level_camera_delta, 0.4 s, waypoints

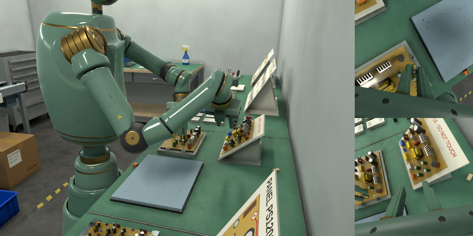R 166 343 945, 22 79 57, 92 3 -40, 34. L 17 418 1042, 1 95 -30, -86 -15 -50, 12. Base. Camera 1306, 0 32 95, 100 0 0

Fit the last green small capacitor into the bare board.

R607503459499542497500 L498510505529579486496 B500500500
